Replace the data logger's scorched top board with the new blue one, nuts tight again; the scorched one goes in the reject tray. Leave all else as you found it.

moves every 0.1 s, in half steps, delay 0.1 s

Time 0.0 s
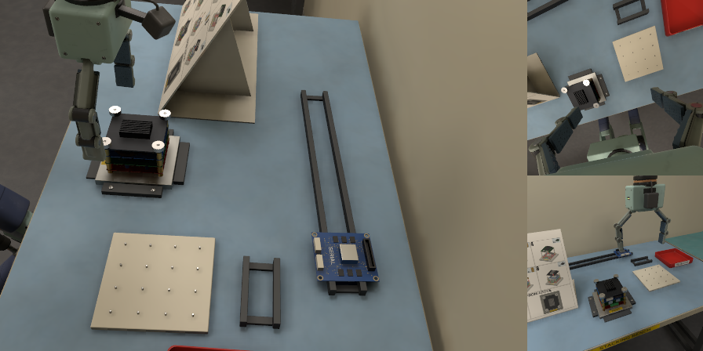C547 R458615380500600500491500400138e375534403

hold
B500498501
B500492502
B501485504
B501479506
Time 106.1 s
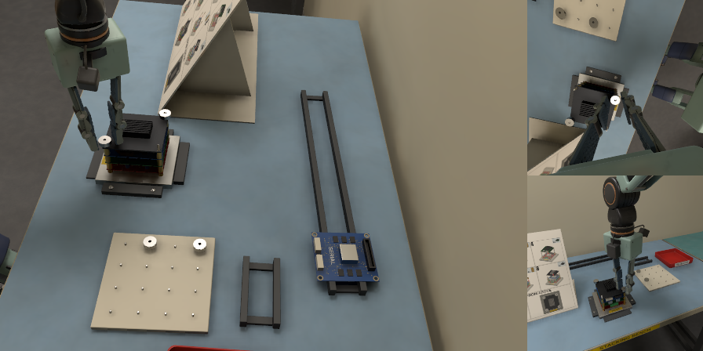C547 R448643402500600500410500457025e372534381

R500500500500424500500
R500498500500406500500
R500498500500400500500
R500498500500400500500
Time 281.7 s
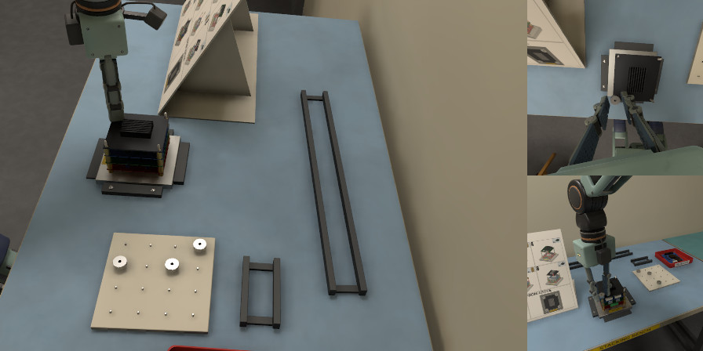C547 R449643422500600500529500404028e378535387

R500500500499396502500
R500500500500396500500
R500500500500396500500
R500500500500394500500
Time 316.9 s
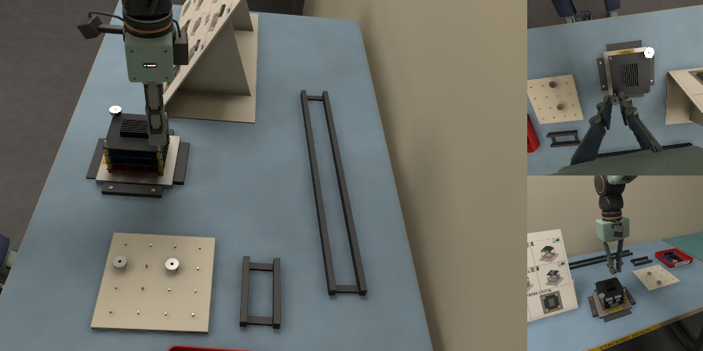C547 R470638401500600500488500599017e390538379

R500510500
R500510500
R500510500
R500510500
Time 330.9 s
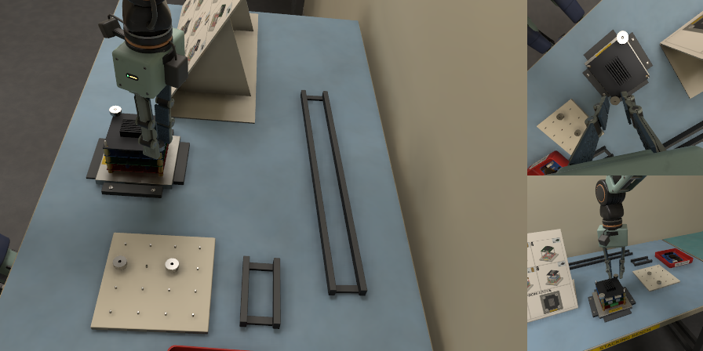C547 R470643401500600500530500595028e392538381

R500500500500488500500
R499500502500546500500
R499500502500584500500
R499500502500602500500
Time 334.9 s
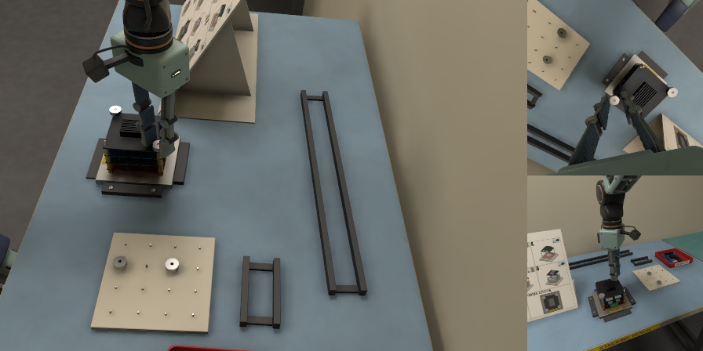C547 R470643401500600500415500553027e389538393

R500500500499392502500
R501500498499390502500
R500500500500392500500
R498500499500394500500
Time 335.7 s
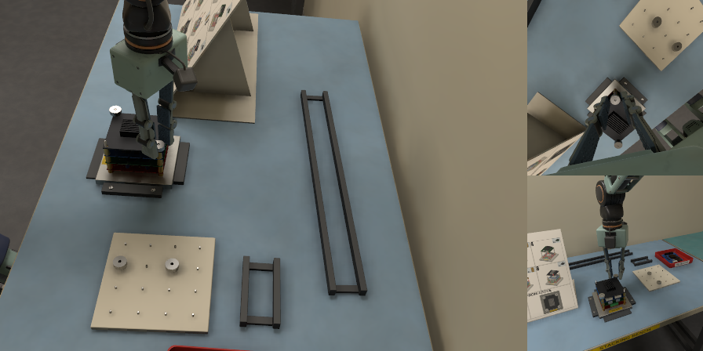C547 R470643401500600500455500411027e390538388

R500500500499392502500
R501500498499390502500
R500500500500392500500
R500500500500392500500
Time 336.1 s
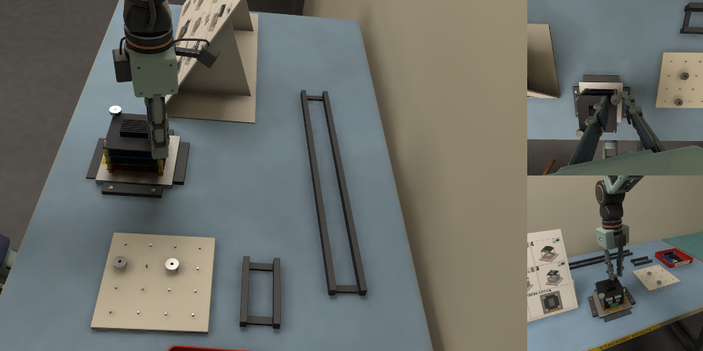C547 R470643401500600500535500406027e391538386

R500500500500390500500
R500500500500392500500
R500500500500392500500
R500500500499390502500
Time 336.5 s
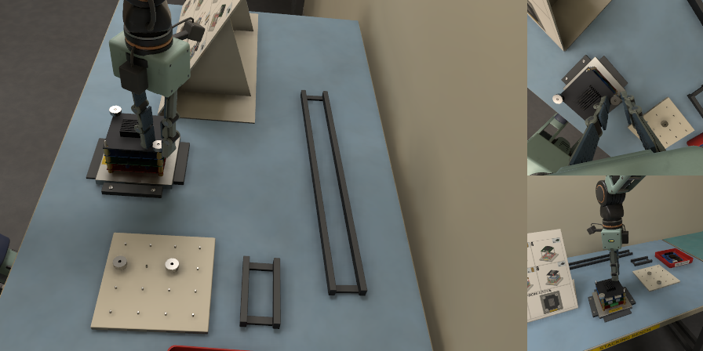C547 R470644401500600500588500453027e391538384

R500500500499392502500
R500500500500394500500
R500500500500392500500e500500497
R500500500500392500500
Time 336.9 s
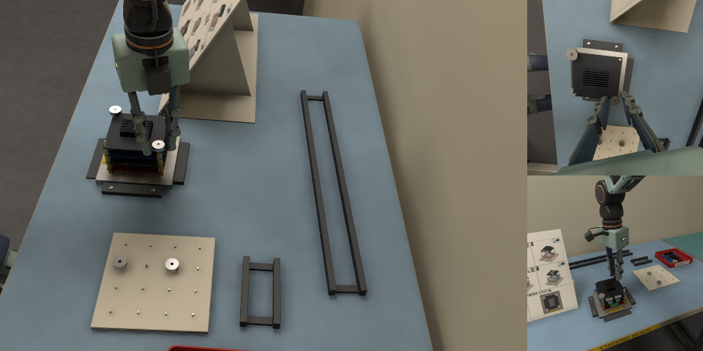C547 R470643401500600500590500543027e392538382

R499500502500392500500
R500500500500394500500
R500500500500408500500
R500500500500432500485
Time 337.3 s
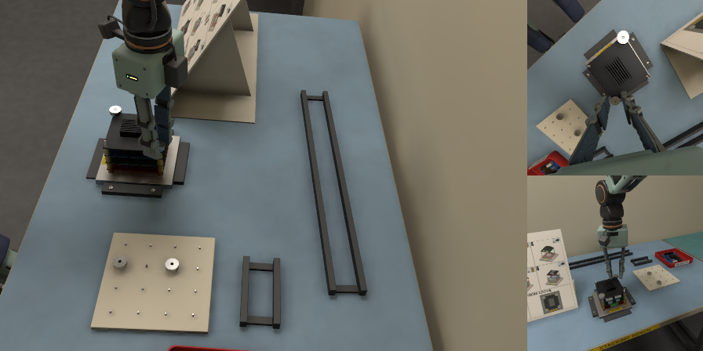C547 R470643401500600500530500595027e392538380

R500500500500488500500
R500500500500546500500
R500500500500582500500
R500500500500600500500
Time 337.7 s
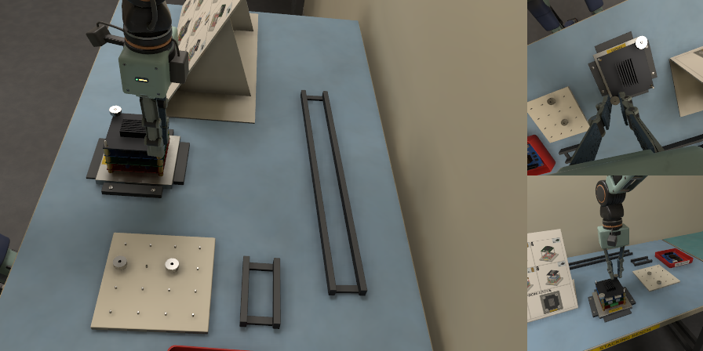C547 R470643401501600500512500599019e392538380

R500500500500608500493
R500500500500610500504
R500500500500612500500
R500500500500610500500
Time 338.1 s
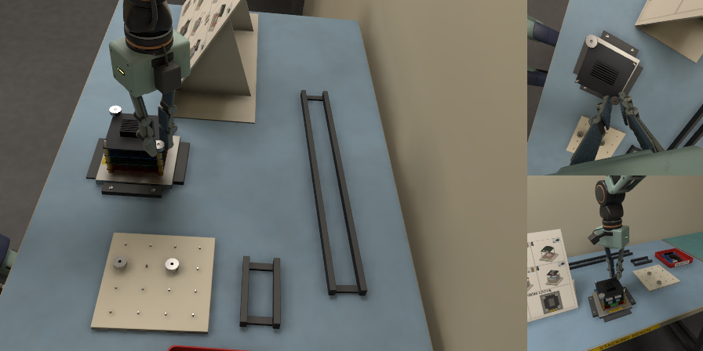C547 R470643401500600500583500556018e392538382

R500500500501608498500
R500500500501610498500
R500500500500608500500
R500500500500608500500
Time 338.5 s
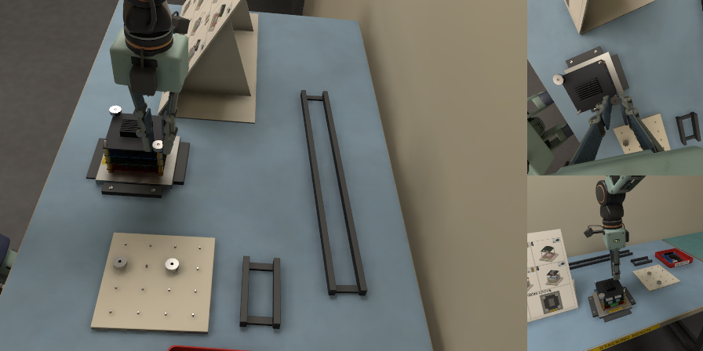C547 R470644401500600500597500476018e391538384

R500500500500610500500
R498500499500610500500
R497500500500608500500
R497500500500610500500
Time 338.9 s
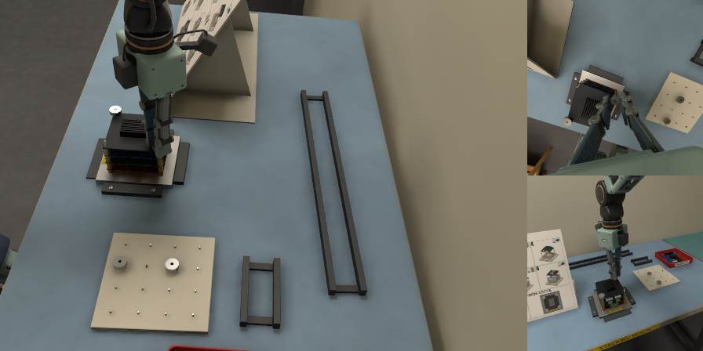C547 R470644401500600500548500413018e391538385

R499500502500608500500
R499500502500608500500
R499500502500608500500
R499500502500610500500
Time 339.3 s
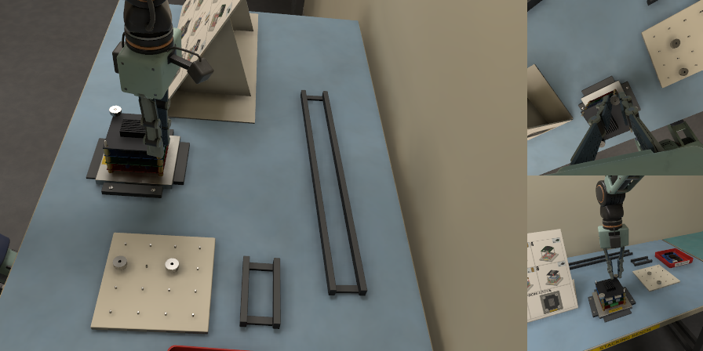C547 R470644401500600500468500405018e391538387

R499500502500608500500
R499500502500606500500e495502516
R500500500500608500500
R500500500500608500500
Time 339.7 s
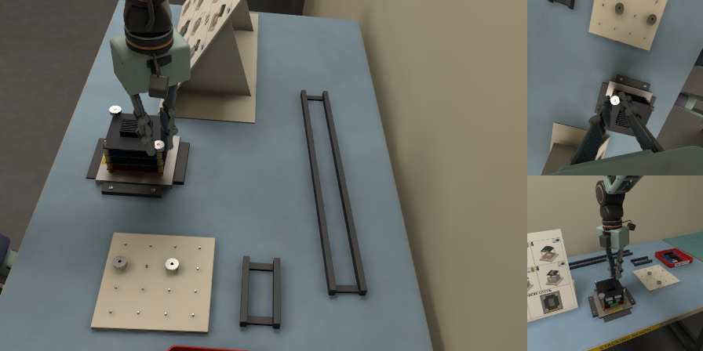C547 R470644401500600500409500460018e390538390

R498500499498610499504
R498500499498610499500
R498500499500608500500
R498500499501606498500
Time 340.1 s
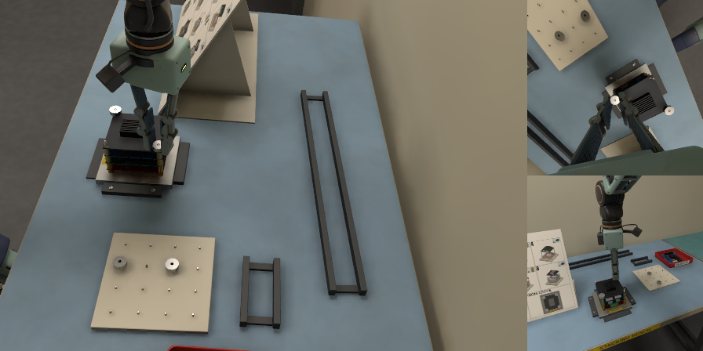C547 R470644401500600500408500540017e390539393

R498500499500592500500
R498500499500572500500
R497500500500542500500
hold
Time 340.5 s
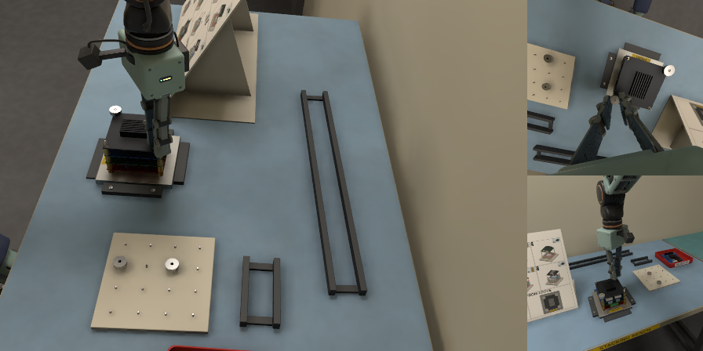C547 R470644401500600500455500589017e389539394

R497500500499502502500
hold
hold
R497500500500470500510
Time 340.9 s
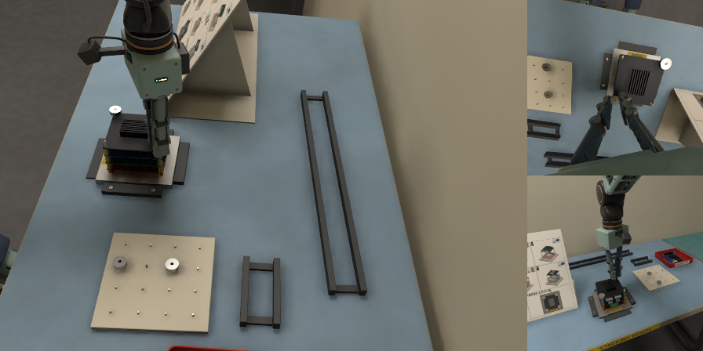C547 R470644401500600500461500592017e389539395

R497500500500438500500
R500498500500416500500
R503498500499402502500
R500500500500396500500
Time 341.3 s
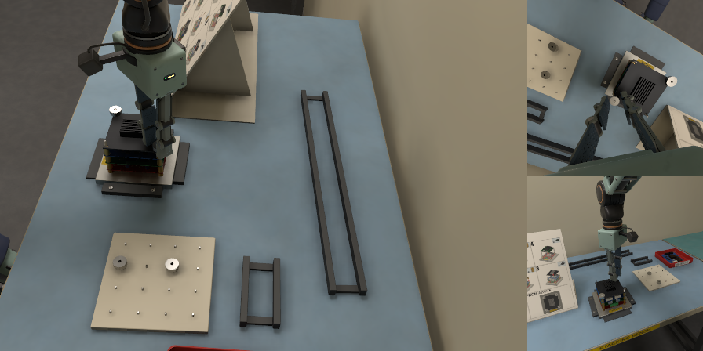C547 R469644401500600500429500570027e389539393

R500502500500398500500
R500500500500394500500
R502500501500396500500
R500500500500396500500
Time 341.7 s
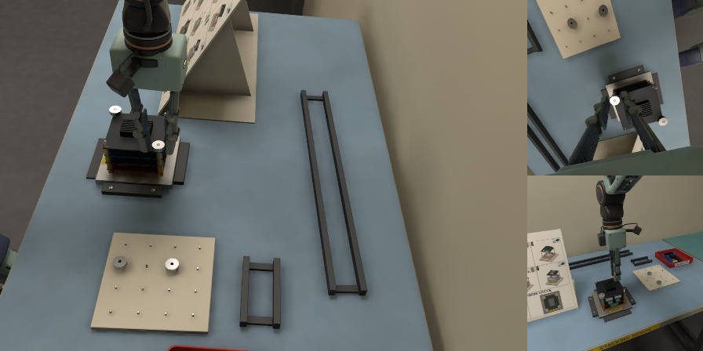C547 R470644401500600500400500498027e389538391

R500500500499394502500
R500500500499396502500
R500500500502396501500
R500500500502394501500
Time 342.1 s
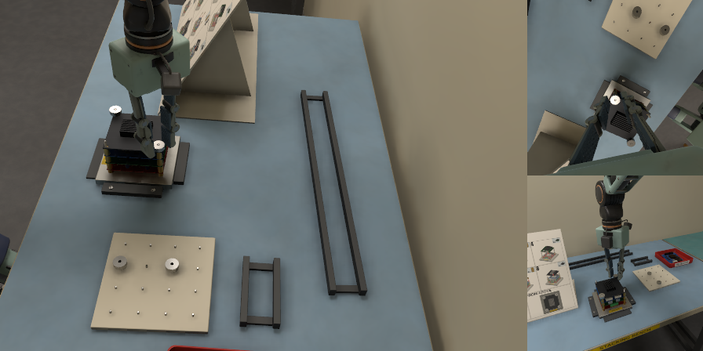C547 R470644401500600499432500427027e390538389

R500500500500394500500
R500500500500394500500
R500500500500394500500
R500500500500394500500
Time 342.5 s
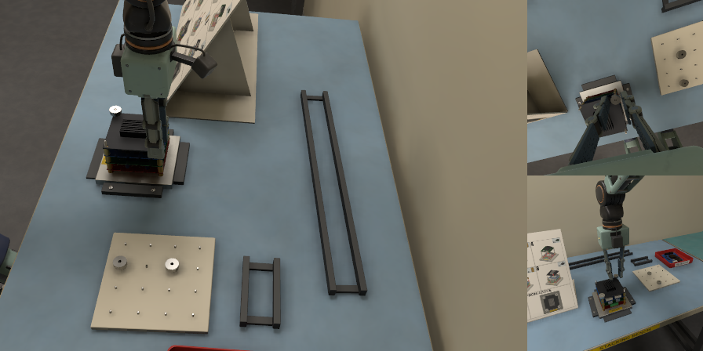C547 R469644401500600500505500400027e391538386

R500500500500396500500
R501500498500394500500
R500500500500396500500
R500500500500398500500
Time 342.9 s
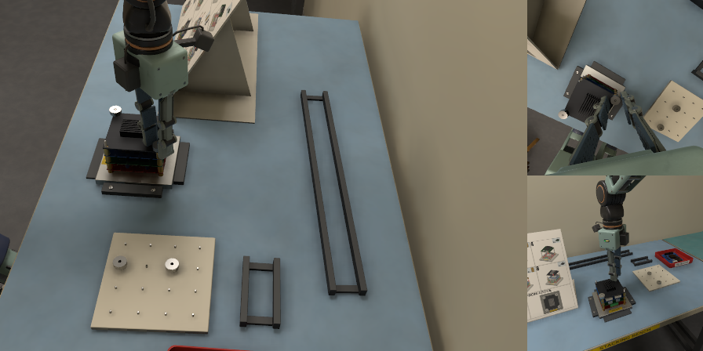C547 R470644401500600500576500435027e391538384

R500500500500398500500
R500500500500396500500
R500500500500396500500
R500500500500396500500
